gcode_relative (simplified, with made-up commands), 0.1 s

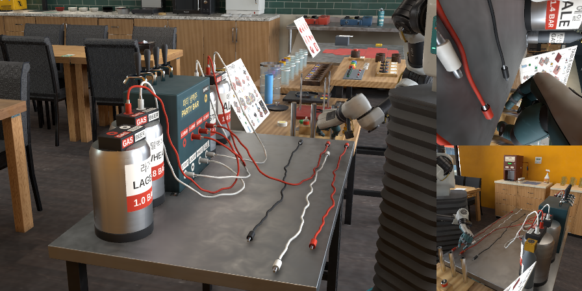R 99 -460 48, -50 -51 -70, 72 -70 0, 11, tips 15 28 124, 15 66 125, 7 43 74, -10 40 66, -21 39 60. Base. Camera 1385 1122 630, -44 -85 -30, -89 46 0

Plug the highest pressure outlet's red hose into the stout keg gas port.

G91 G1 X-0.8 Y-1.0 Z-8.6 A0.0 B0.0 C-0.2 S11.5
